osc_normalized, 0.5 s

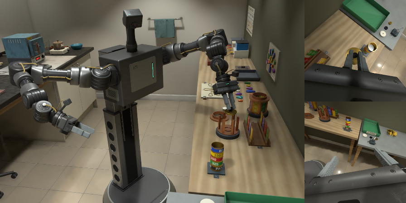R 312 -523 1106, 73 51 -46, 68 -62 39, 110. L 676 19 1118, 52 -32 -79, -53 -85 0, 14. Base. Camera 1164 -1028 1673, -63 66 -42, 74 67 -5

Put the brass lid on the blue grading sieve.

[0.000, 0.000, 0.000, 0.000, 0.000, 0.000, -1.00, 0.071, -0.624, -0.367, -0.005, 0.001, -0.099, 1.00, 0.000, 0.000, 0.000]
